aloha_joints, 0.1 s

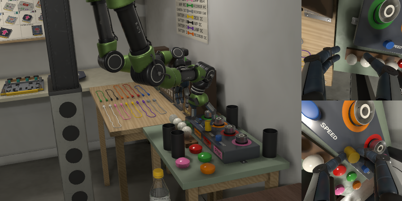R joints -30 13 72 17 -94 62, 485 0 95, 29 -20 -94, 80 -49 35, 22, tips 0 -21 145, 12 18 146, -12 19 146. L joints 12 -1 92 40 -94 86, 456 228 128, 1 0 -100, 11 -99 0, 57, tips 0 37 146, 12 -36 146, -12 -36 147. Torso joints 815. Base. Camera -149 -1471 713, 24 92 -30, 96 -27 -6
[0.208, -0.020, 1.612, 0.698, -1.646, 1.505, 0.45, 0.000, 0.037, 0.146, 0.012, -0.036, 0.146, -0.012, -0.036, 0.147, -0.525, 0.222, 1.252, 0.294, -1.647, 1.083, 0.18, 0.000, -0.021, 0.145, 0.012, 0.018, 0.146, -0.012, 0.019, 0.146, 0.815, 0.000, 0.000, 0.000]

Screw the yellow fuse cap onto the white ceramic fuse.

[0.207, -0.019, 1.612, 0.698, -1.646, 1.506, 0.45, 0.000, 0.038, 0.146, 0.012, -0.036, 0.146, -0.012, -0.036, 0.147, -0.522, 0.247, 1.217, 0.346, -1.424, 1.684, 0.05, 0.000, -0.011, 0.142, 0.012, 0.013, 0.145, -0.012, 0.013, 0.144, 0.815, 0.000, 0.000, 0.000]
